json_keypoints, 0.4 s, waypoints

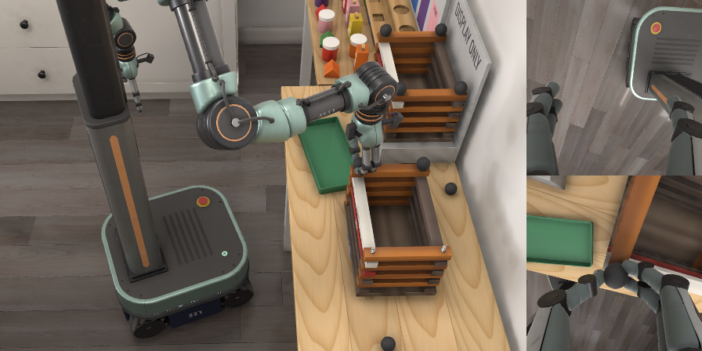R 388 -447 980, 0 0 -100, 0 -100 0, 18, tips 0 -18 145, 12 17 146, -12 17 146. L 0 300 677, 0 0 -100, 0 -100 0, 126, tips 0 75 145, 12 -74 147, -12 -74 147. Base. Camera -159 -1225 2044, 24 59 -77, 93 -36 1
{"right": {"points": [388.1, -446.8, 1099.7, 388.2, -428.0, 979.7, 388.2, -465.7, 979.7], "thumb": [0.0, -17.7, 144.7], "index": [11.5, 17.0, 146.0], "middle": [-11.5, 17.3, 146.1]}, "left": {"points": [0.4, 299.7, 797.5, 0.2, 226.9, 677.3, 0.2, 373.0, 677.6], "thumb": [0.0, 75.1, 145.4], "index": [11.5, -74.1, 146.5], "middle": [-11.5, -74.1, 146.5]}, "base": [0.0, 0.0, 0.000]}

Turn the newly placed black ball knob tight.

{"right": {"points": [389.6, -447.5, 1100.7, 398.8, -440.9, 980.7, 380.1, -454.2, 980.7], "thumb": [0.0, 10.9, 130.0], "index": [11.5, -5.6, 136.2], "middle": [-11.5, -5.1, 137.0]}, "left": {"points": [-0.1, 299.9, 797.3, -0.1, 227.0, 677.3, -0.1, 373.1, 677.4]}, "base": [0.1, 0.0, 0.000]}
